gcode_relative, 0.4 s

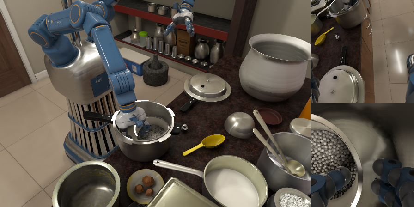R 659 -261 64, 25 -5 -97, -40 -91 -5, 25, tips 0 -26 116, 15 22 117, -15 23 117. L 495 251 259, 22 -79 -57, -95 -6 -29, 115, tips 0 72 116, 15 -71 117, -15 -71 117. Camera 1057 -645 675, -48 60 -64, 79 62 0

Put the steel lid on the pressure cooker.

T1 G91 G1 X0.8 Y1.9 Z0.2 A0.0 B0.0 C0.0 S24.4
